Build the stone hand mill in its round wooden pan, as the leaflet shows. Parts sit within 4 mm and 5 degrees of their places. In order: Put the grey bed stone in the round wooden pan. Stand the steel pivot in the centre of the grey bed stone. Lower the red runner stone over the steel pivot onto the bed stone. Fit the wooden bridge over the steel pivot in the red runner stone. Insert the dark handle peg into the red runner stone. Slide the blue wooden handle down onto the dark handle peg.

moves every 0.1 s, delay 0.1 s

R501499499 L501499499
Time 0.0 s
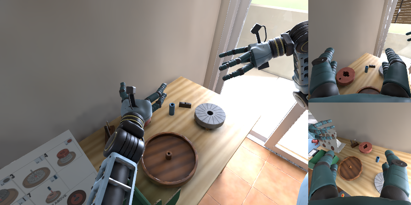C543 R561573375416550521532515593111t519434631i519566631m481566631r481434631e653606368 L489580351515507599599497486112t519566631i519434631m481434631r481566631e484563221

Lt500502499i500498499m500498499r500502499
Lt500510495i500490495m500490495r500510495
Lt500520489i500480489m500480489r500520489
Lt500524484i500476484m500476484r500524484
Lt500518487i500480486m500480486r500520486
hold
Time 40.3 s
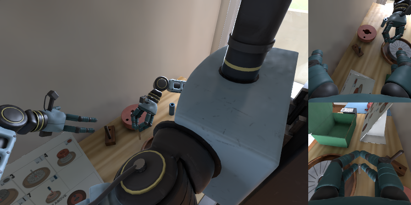C543 R480640362453555432417499556000t519494631i519507630m481511632r481489632e582618396 L425608349529569566592500461112t519584620i519415619m481415620r481584620e437570241

R559495465500475500500
R557496466500476499500
R552498470499478499500
R543501474499481499500
R530505482499487500500
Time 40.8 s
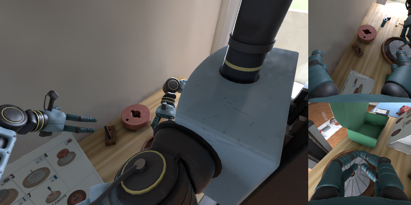C543 R507639347480555419403499523000t519494631i519507630m481511632r481489632e594612399 L425608349529569566592500461112t519584620i519415619m481415620r481584620e437570241

R518508489500492500500
R509510495
R504509498
R502506500
R501503500
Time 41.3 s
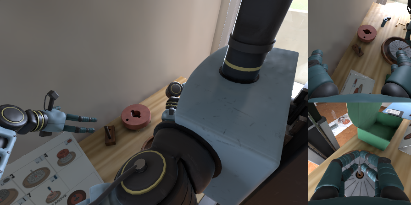C543 R512643345486555418401499517000t519494631i519507630m481511632r481489632e596611399 L425608349529569566592500461112t519584620i519415619m481415620r481584620e437570241

hold
hold
hold
R501500500
hold
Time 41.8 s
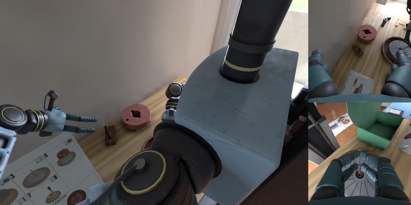C543 R512643345486555418401499517000t519494631i519507630m481511632r481489632e596612399 L425608349529569566592500461112t519584620i519415619m481415620r481584620e437570241

hold
R501500499
hold
R501500500
R501500501
R501501502
R501502503
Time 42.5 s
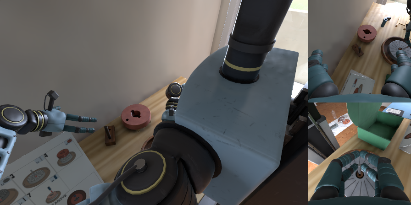C543 R512643345486555418401499517000t519494631i519507630m481511632r481489632e596612399 L425608349529569566592500461112t519584620i519415619m481415620r481584620e437570241

R501503502
R501504502
R501506501
R501508501
R501510501
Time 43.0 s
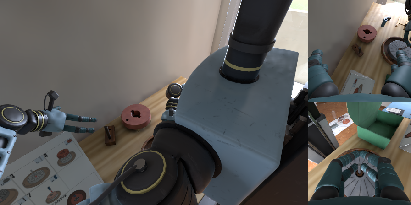C543 R512645346486555418401499516000t519494631i519507630m481511632r481489632e596612399 L425608349529569566592500461112t519584620i519415619m481415620r481584620e437570241

R501512501
R501514501
R501514500
R501511500
R501507500
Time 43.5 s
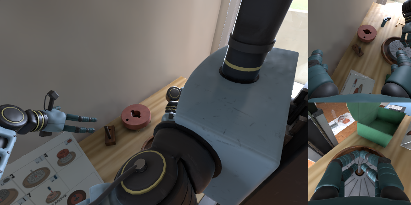C543 R512651346486555418401499516000t519494631i519507630m481511632r481489632e595613397 L425608349529569566592500461112t519584620i519415619m481415620r481584620e437570241

R501504500
hold
R501500500
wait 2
Rt500500499i500498499m500494497r500506497 L503499502
Rt500493501i500506501m500502499r500498499 L506499506500501500500t500496502i500504502m500504502r500497502
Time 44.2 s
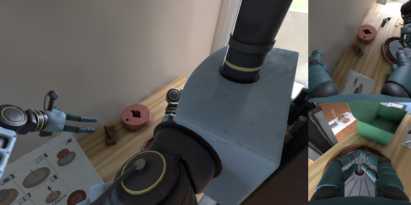C543 R512652346486555418401499517000t519494631i519507630m481511632r481489632e595613397 L425608349529569566592500461112t519584620i519415619m481415620r481584620e437570241

Rt500484501i500515501m500511499r500489499 L514499517500502500500t500491505i500512507m500513507r500487507
R501499500t500482501i500518501m500515500r500486500 L522500527500503500500t500497502i500504502m500503502r500497502
Rt500487500m500513500r500488500 L531500539500505501500t500488506i500517508m500518508r500483508
R501497500 L536501547499506501500t500502499i500497498m500496498r500503498
R501493501 L538505550500506501500t500504498m500495497
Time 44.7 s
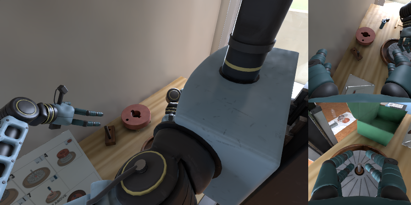C543 R512652346486556418401499517030t519476632i519523631m481523631r481477631e595613397 L431608357531570565591500457112t519577624i519423624m481424625r481576625e435572248

R502488503t500496500i500505500m500505500r500495500 L537513547500505500500t500503499i500497499m500495498r500503499e496508548
R501481507 L533526541500505500500t500495503i500508504m500507504r500492504
R500476511t500495500i500505500m500505500r500495500 L528536535500504501500t500495504i500504503m500504503r500496503
R497478518500502500500t500494500i500506500m500506500r500494500 L525545531500504501500t500494503i500507504m500507504r500493504
R493484526501504500500e498496507 L523550528t500480507i500529508m500529508r500471508
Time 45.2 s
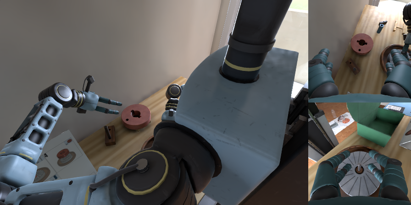C543 R512645349486556418401499517044t519470631i519530631m481530631r481470631e596610400 L446618379536570561586499449112t519575626i519426626m481426626r481573627e433578271

R489494532501506499500t500492500i500508500m500508500r500492500 L522553527500503500500t500499500i500499500m500499500r500501500
R486500536502507499500t500495500i500506500m500505500r500495500 L521553527500503501500t500505498m500493497r500508497
R484505538502508499500t500491500i500510500m500509500r500491500 L521553527500503501500
R484506540502508500500t500495500i500506500m500506500r500494500 L521551526501503501500
R484507540502508500500t500491500i500510500m500510500r500490500 L519546523
